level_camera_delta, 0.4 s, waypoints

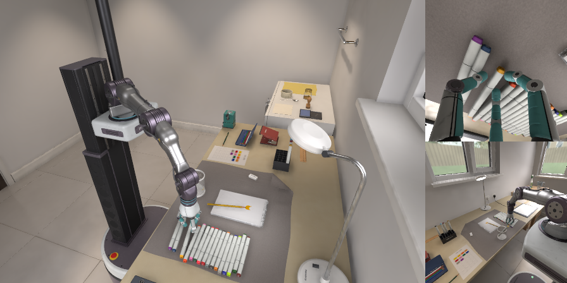R -95 775 647, 1 100 -1, 98 -1 -19, 31, tips 0 -23 123, 19 11 123, -20 11 123. Camera 795, -1 52 85, 100 2 0

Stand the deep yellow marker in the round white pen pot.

R501506500500500500501t500500500i500500500m500500500
